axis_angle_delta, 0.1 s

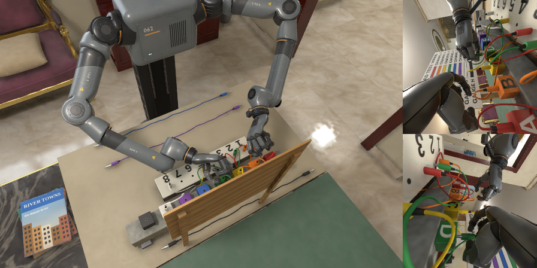R 676 -37 998, 93 7 -35, 7 92 39, 8, tips 17 29 107, 25 63 109, 6 44 74, -13 40 66. L 668 141 1043, 90 11 -43, -25 93 -27, 13, tips 17 -26 107, 26 -67 109, 6 -43 75, -13 -40 67. Base. Camera 931 -296 1896, -44 26 -86, 47 88 3

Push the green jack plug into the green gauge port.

right position: 0.0 0.0 0.6; rotation: -0.65 0.59 0.48 2.1; thumb: 0.0 -0.1 0.0; index: 0.0 0.0 0.0; middle: 0.0 0.0 0.0; ring: 0.0 0.0 0.0
left position: 0.0 0.0 0.0; gripper: 1.3; thumb: 0.0 0.0 0.0; index: 0.0 0.0 0.0; middle: 0.0 0.0 0.0; ring: 0.0 0.0 0.0
base: 0.0 0.0 0.0
